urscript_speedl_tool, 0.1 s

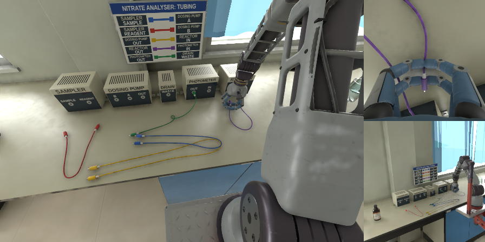R 264 522 559, -7 100 -5, -98 -6 18, 0, tips 19 -6 130, 18 7 131, -18 11 128, -18 -12 127. Base. Head -9 49. Camera 538, 0 75 66, 100 0 0

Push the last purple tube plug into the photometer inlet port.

speedl(in_tool([0.028, -0.002, -0.151, 0.18, -0.03, 0.00]), a=5)
rq_move(255)
set_thumb([0.000, 0.000, 0.000])
set_index([0.000, 0.000, 0.000])
set_middle([0.000, 0.000, 0.000])
set_ring([0.000, 0.000, 0.000])
set_base([0.000, 0.000, 0.00])
set_head([0.00, 0.00])
